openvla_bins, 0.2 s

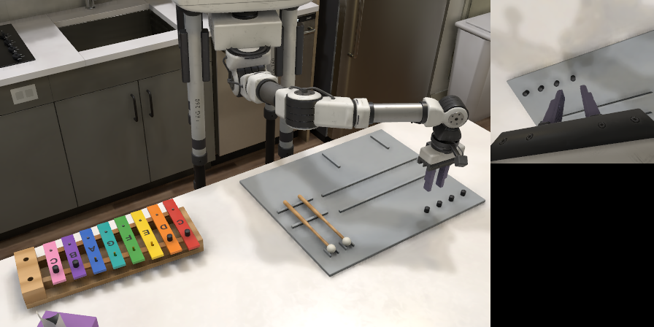R 507 55 1514, 0 82 58, -90 25 -35, 31. Base. Camera 1041, 0 -81 -59

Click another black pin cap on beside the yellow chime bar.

127 145 140 128 128 128 65 128 128 128
